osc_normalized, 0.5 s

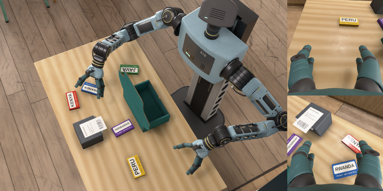R 603 -240 118, 61 26 -75, 36 -93 -2, 112, tips 19 -66 131, 19 66 131, -19 66 131, -19 -66 131. L 461 319 76, 71 -22 -67, -26 -97 4, 112, tips 19 66 131, 19 -66 131, -19 -66 131, -19 66 131. Base. Camera 977 565 1567, -34 -37 -87, -77 63 4

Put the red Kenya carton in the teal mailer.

[0.135, -0.137, -0.060, -0.019, 0.109, -0.506, -1.00, 0.000, 0.000, 0.000, 0.000, 0.000, 0.000, 0.000, 0.000, 0.000, 0.000, 0.000, 0.000, 0.505, -0.408, 0.022, 0.071, 0.202, 0.031, -1.00, 0.000, 0.000, 0.000, 0.000, 0.000, 0.000, 0.000, 0.000, 0.000, 0.000, 0.000, 0.000, 0.000, 0.000, 0.000]
